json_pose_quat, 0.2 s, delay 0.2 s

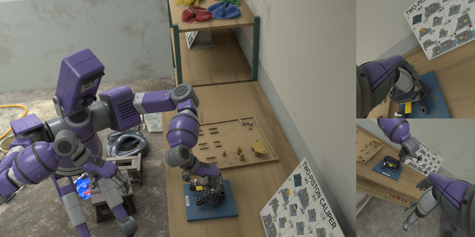R 482 -55 1089, 0 1 -100, 67 74 1, 96, tips 15 -12 123, 21 106 124, 4 106 125, -13 107 122. L 582 297 940, 1 7 -100, -31 -95 -7, 8, tips 16 -36 124, 23 -58 125, 6 -59 125, -10 -40 66. Base. Camera 1479 -371 2014, -71 43 -55, 56 83 -7
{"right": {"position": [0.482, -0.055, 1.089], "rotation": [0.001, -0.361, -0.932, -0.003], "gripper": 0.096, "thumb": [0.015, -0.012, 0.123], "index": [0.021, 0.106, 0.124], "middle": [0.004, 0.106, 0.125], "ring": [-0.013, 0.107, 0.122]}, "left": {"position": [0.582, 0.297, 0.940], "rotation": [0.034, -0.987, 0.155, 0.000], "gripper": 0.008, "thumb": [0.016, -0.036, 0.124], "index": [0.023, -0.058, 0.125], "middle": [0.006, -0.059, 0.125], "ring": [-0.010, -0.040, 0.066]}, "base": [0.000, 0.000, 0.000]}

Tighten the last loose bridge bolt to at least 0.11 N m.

{"right": {"position": [0.481, -0.054, 1.089]}, "left": {"position": [0.581, 0.298, 0.940], "rotation": [0.025, -0.835, 0.550, -0.014], "gripper": 0.000, "thumb": [0.017, -0.055, 0.117], "index": [0.022, -0.051, 0.122], "middle": [0.006, -0.049, 0.121], "ring": [-0.010, -0.040, 0.061]}}
